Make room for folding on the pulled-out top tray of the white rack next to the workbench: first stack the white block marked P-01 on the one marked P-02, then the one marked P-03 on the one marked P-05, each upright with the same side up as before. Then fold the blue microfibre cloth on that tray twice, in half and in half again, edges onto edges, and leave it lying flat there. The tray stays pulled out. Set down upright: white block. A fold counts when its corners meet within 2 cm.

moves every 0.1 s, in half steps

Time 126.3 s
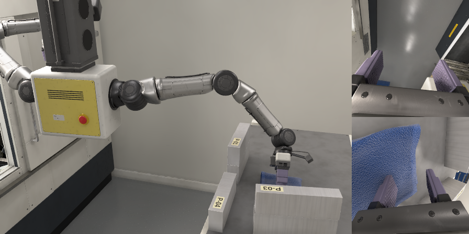C521 R595696555484577438481436426056e545604602 L340603722500600500597500475094e273562676

R503502508519504494484
R504504517536506488500
R505504521544506485500
R505506523546508486500
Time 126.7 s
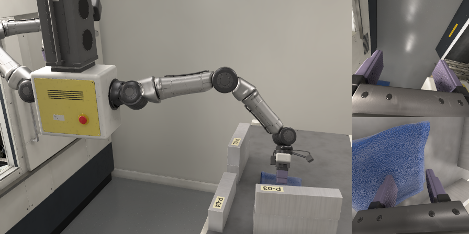C521 R595696558488589456475455414051e544600598 L340603722500600500597500475094e273562676

R505508521546508486500
R504514519546506486500
R504522517544506485500
R504528515538504487500
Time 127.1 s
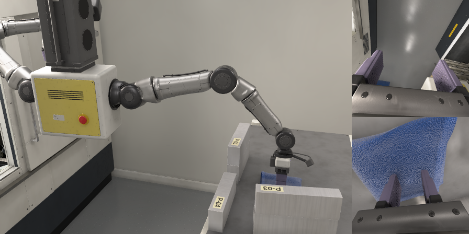C521 R596699563497599490467490406040e542598588 L340603722500600500597500475094e273562676

R503532508521502493500
R499532506
R501518520502500500500
R503506537
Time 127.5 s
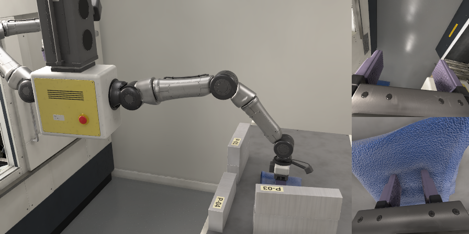C521 R597704565500600500466500406039e542602585 L340603722500600500597500475094e273562676

R504506549
R504506551
R503504553
R503504553
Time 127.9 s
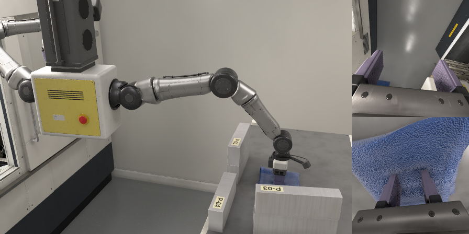C521 R598705575500600500466500406039e542600588 L340603722500600500597500475094e273562676

R503504553
R504506551500500500500
R504506549
R503500543
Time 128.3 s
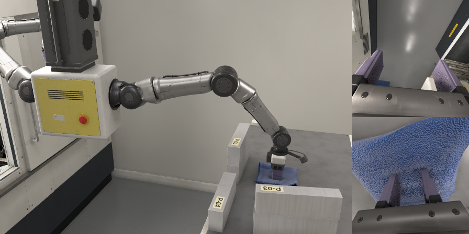C521 R599705586500600500466500406039e542600591 L340603722500600500597500475094e273562676

R501482524502500498500
R499460504506500499505
R501444490510500497500
R504444482517500494500
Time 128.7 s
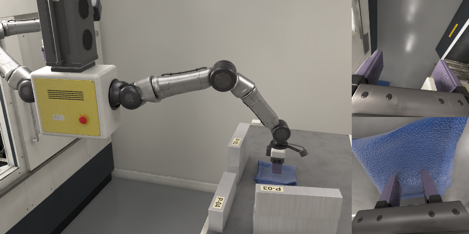C521 R599697588501600504466505406040e541593590 L340603722500600500597500475094e273562676

R508462471528500489500e483478458
R509482461536500486500
R510496457542500485500
R510500455544500484500
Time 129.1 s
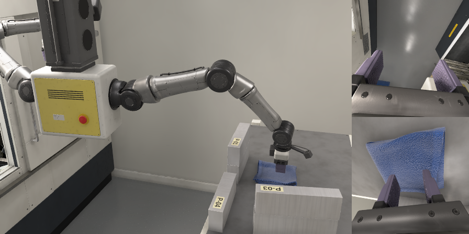C521 R601692580510595530468531411045e537593578 L340603722500600500597500475094e272562676

R510500453542500483500
R510500453542500483500
R509502459540500485500
R509500463534502486500
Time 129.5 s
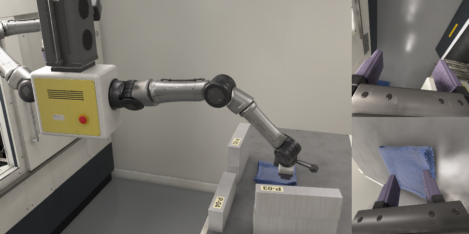C521 R604691571520579558473562426045e535604567 L340603722500600500597500475094e272562676

R510496471528500489500
R508490481519498492500e486540466
R504496488511500495500e471530444
R500506486508502497500e465534443
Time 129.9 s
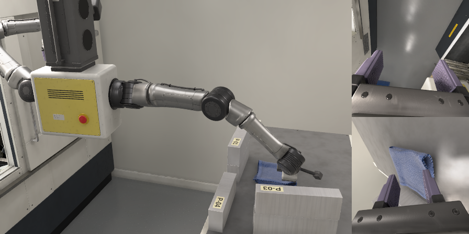C521 R606690566525567570478574437045e532613559 L340603722500600500597500475094e272562676

R499506490508500497500e470538454
R501502490508500497500e474536464 Le502504500
R501500490e481526477
R501502496502502498500
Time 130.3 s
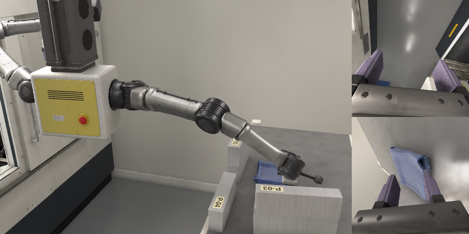C521 R606691564526563574479578441045e527620551 L340603722500600500597500475094e273562676

hold
hold
hold
hold
R512514500496510503500
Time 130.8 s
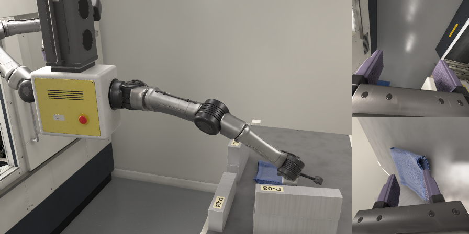C521 R606691564527562574479578442045e526621551 L340603722500600500597500475094e273562676

R525530497491522507500e499516504
R529536498489526507500e499518504
R525536497489524505500e503516506
R518530502492514503500e498520504
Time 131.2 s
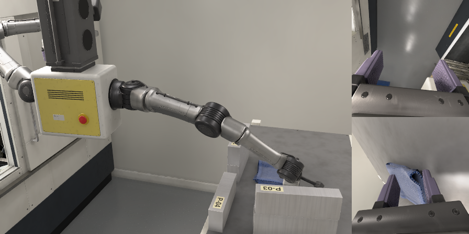C521 R611698563536569563466573441045e527625552 L340603722500600500597500475094e273562676

R509524507e496526501
R505514509498502500500e496518498
R504506513
R504502513500500500500
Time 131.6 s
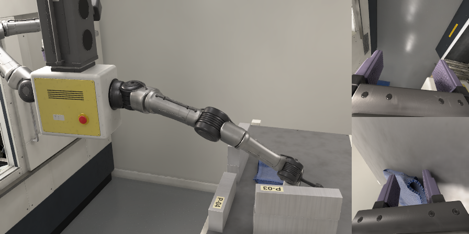C521 R613702565537570561464572440045e526628552 L340603722500600500597500475094e273562676

R504500515
R502496514502500498500e497504494
R500492512502498498500e491502491
R495488509504496499500
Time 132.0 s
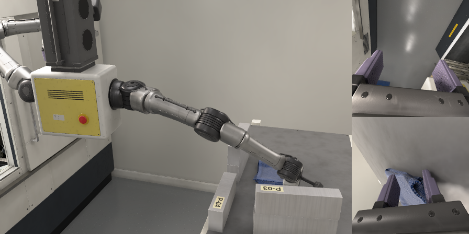C521 R613701568537569562465572441045e526629552 L340603722500600500597500475094e273562676

R493484509506496497500
R487486510506494497500
R484486512506492497500
R482488514506492497500
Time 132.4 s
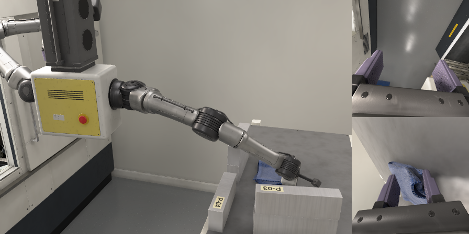C521 R611698571536565567469576443045e524627549 L340603722500600500597500475094e273562676

R480490516504492497500
R476492515504492497500
R474494515504492499500
R472498515502492500500
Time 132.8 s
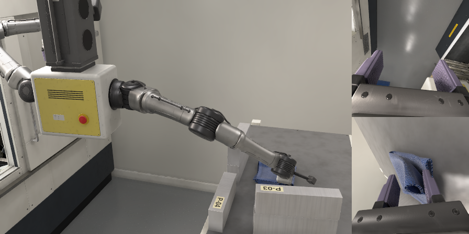C521 R606696574533562571474578444045e521624545 L340603722500600500597500475094e273562676

R472500515500492500500
R472500513500492500500
R472498513500492500500
R472498513500492500500
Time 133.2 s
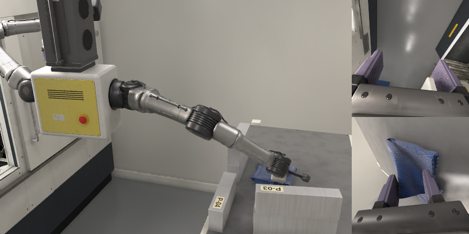C521 R599696577529562573477578442045e518622542 L340603722500600500597500475094e273562676

R474500513500494500500
R483500508
hold
R500500500
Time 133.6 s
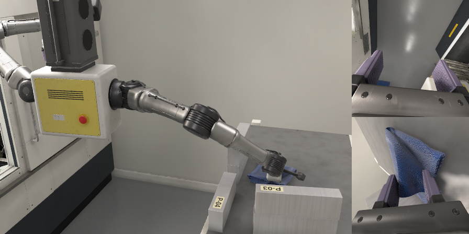C521 R596696578527562573479578441045e516620540 L340603722500600500597500475094e273562676

hold
R500502500500500500505
R503504490500508500500
R505508478500518500500
R503512474500524500500
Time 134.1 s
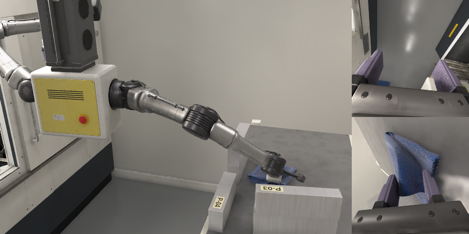C521 R596697576532562572475578443045e515621539 L340603722500600500597500475094e273562676

R505514478500526500500
R506518485500524500500
R505518489500520500500
R503512494500512500500
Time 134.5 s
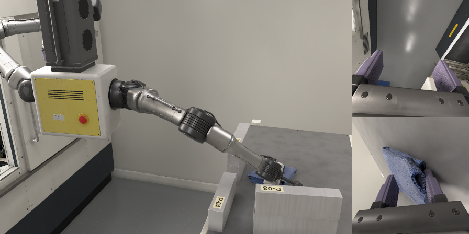C521 R597700573544562565465578448050e512622536 L340603722500600500597500475094e273562676

hold
R500500500
hold
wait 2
R492500503504498497500
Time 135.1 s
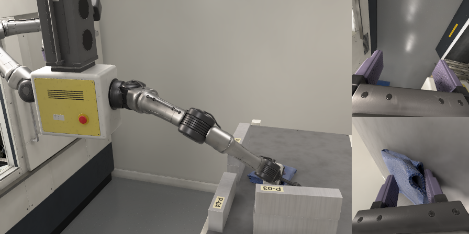C521 R597701572545562564465578449050e512623536 L340603722500600500597500475094e273562676

R481498508509494495500
R477500509511492493500
R479498509509492493500
R476498511506494497500
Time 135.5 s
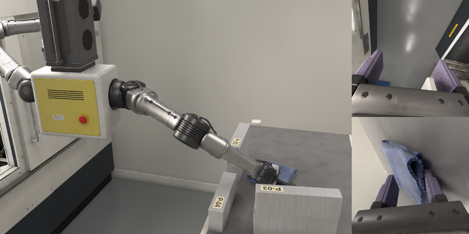C521 R593700574544556570471583453050e507627533 L340603722500600500597500475094e273562676

R476498511504494499500
R478500513
R478500515500498500500
R478500515500498500500
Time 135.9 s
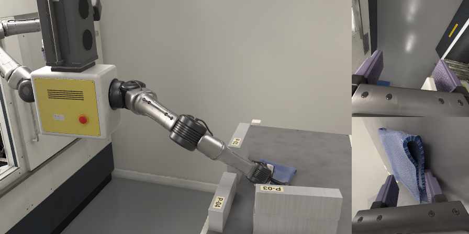C521 R588700577543554573473584453050e504626531 L340603722500600500597500475094e273562676

R478500513500496500500
R487500508
R496500501
hold
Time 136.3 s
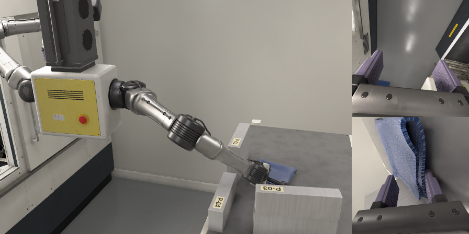C521 R585700579541554573473584453050e503626530 L340603722500600500597500475094e273562676

hold
R503494504500502500500
R507488507500504500500
R509488509500506500500
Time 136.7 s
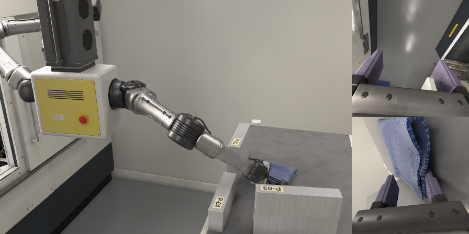C521 R586699580543554572472584453050e503625530 L340603722500600500597500475094e273562676

R507490511498506502500
R508494513496504503500
R511496511494504503490
R511498511489506509500
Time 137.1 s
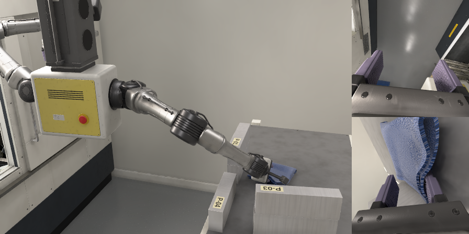C521 R588698582544558568468581451050e505621531 L340603722500600500597500475094e273562676

R509498511482504514500
R509498511476502517500
R507502507471502519500
R505502507471502521500
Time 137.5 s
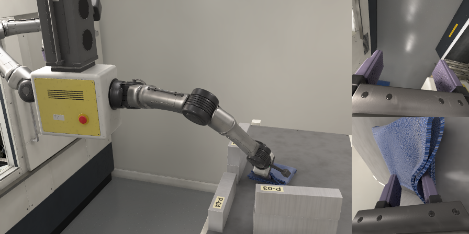C521 R589698584537575555458566438040e515607540 L340603722500600500597500475094e273562676

R505502507471502521488
R505502505469502520500
R503502504469502520500
R501502504471500521500
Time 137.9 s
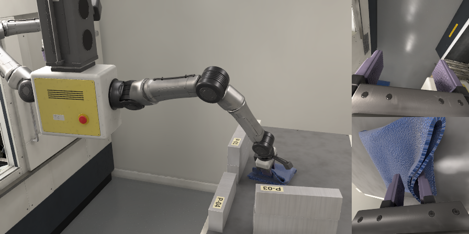C521 R590698585525590535448543426028e527593558 L340603722500600500597500475094e273562676

R500504502471500521500
R500504500471500522500
R502504500471500522500
R500502500469500520500
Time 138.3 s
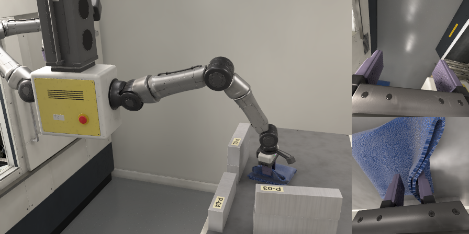C521 R590699586509599514443517419028e535588576 L340603722500600500597500475094e273562676

R500502498469500520500
R500502498471500522500
R500500500473500521500
R500500500482500512500
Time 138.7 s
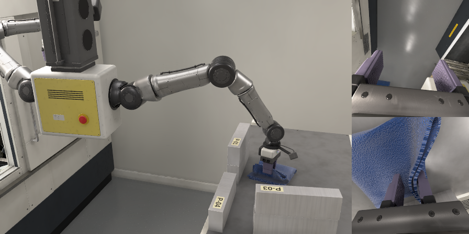C521 R590699586495600493443491419028e540590590 L340603722500600500597500475094e273562676

hold
hold
hold
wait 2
R498500498500500500472
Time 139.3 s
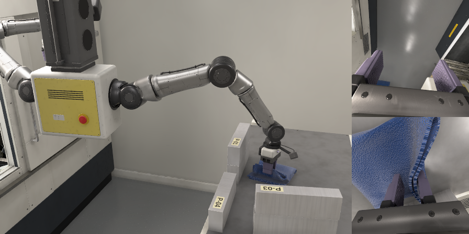C521 R590699586494600492443490419028e540590591 L340603722500600500597500475094e273562676

R499500496
R499498496
R498498498
R498500498
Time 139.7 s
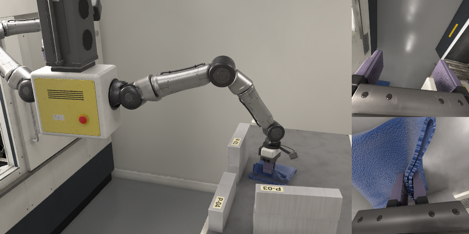C521 R590699585494600492443490419009e540590591 L340603722500600500597500475094e273562676

hold
hold
R500498502
R503482506509500493500
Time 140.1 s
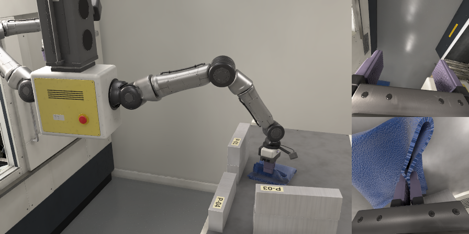C521 R590698585495600493443491419005e540590591 L340603722500600500597500475094e273562676

R506464513518502486500
R510456515522502483500
R510458519527502481500
R511460522529502479500
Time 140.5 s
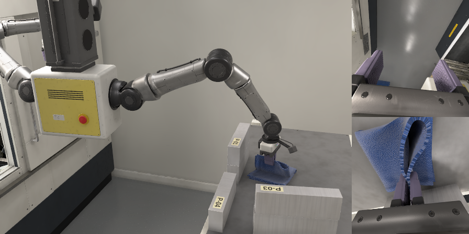C521 R592689589508599511442514420005e536582584 L340603722500600500597500475094e272562676

R513462524529504478500
R515464526529504478500
R513468524527502481500
R508482515518502488500
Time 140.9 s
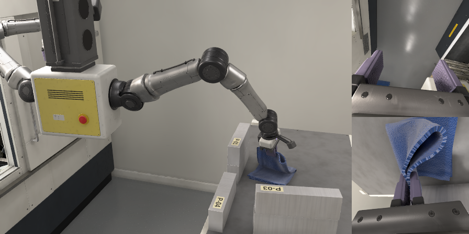C521 R595682594522593530444537426005e530579572 L340603722500600500597500475094e272562676

hold
hold
hold
hold
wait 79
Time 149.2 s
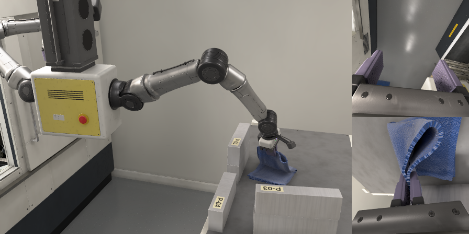C521 R595682594523592531444539427005e529579570 L340603722500600500597500475094e273562676

R493510491509500493500
R486522484516500486500
R480528481518502484500
R484526482518502486500
